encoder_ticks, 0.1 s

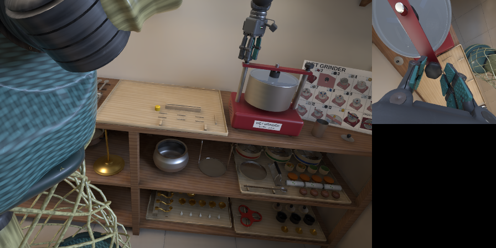R joints 125 23 35 86 131 60 136, 847 -172 316, 0 0 -100, -98 17 0, 44. Torso joints 788. Base. Camera -119 -574 581, 69 49 -54, 63 -77 10
3469,2305,2452,3032,3533,2725,3600,44,788,0,0,2048

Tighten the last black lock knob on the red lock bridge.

3468,2306,2452,3030,3536,2728,3600,48,788,0,0,2048
